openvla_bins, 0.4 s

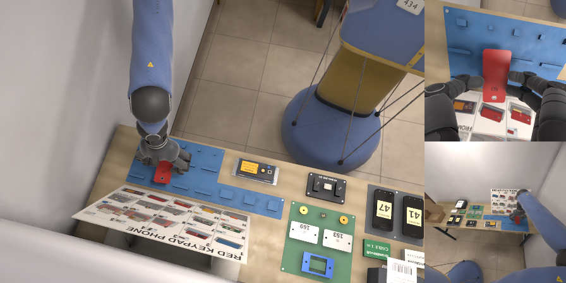R -150 77 1010, -1 44 90, 99 14 -5, 41, tips 0 -33 159, 15 31 160, -15 31 160. Base. Camera 1012, -3 -38 -92

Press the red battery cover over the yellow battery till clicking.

183 119 107 101 60 81 44 128 128 128 128 128 128 128 128 128 128 128 128
